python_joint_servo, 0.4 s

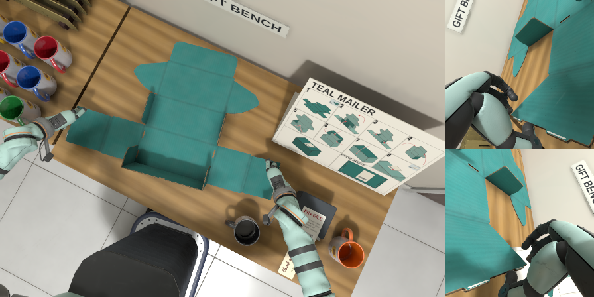R joints 47 73 -58 96 67 -29 6, 558 -322 72, 30 -13 -95, 73 67 14, 24, tips 14 14 90, 14 66 91, 5 37 62. L joints 21 61 -20 100 68 -51 -2, 532 349 71, 28 16 -95, -78 61 -13, 24, tips 14 -14 90, 13 -66 91, 6 -36 62. Torso joints 250. Base. Camera 478 -181 1090, 10 4 -99, 31 -95 -1
right.servo_j([0.815, 1.275, -1.021, 1.683, 1.178, -0.506, 0.112])
right.gripper.move(0.024)
right.move_thumb(0.014, 0.014, 0.090)
right.move_index(0.014, 0.066, 0.091)
right.move_middle(0.005, 0.037, 0.062)
left.servo_j([0.372, 1.057, -0.356, 1.751, 1.194, -0.882, -0.029])
left.gripper.move(0.024)
left.move_thumb(0.014, -0.014, 0.090)
left.move_index(0.013, -0.066, 0.091)
left.move_middle(0.006, -0.036, 0.062)
torso.move(0.250)
base.move(0.000, 0.000, 0.000)

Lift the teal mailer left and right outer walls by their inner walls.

right.servo_j([0.899, 1.268, -0.951, 1.857, 1.134, -0.761, 0.388])
right.gripper.move(0.025)
right.move_thumb(0.018, 0.013, 0.090)
right.move_middle(0.006, 0.037, 0.063)
left.servo_j([0.493, 1.060, -0.372, 1.922, 1.170, -1.114, 0.268])
left.move_thumb(0.018, -0.014, 0.089)
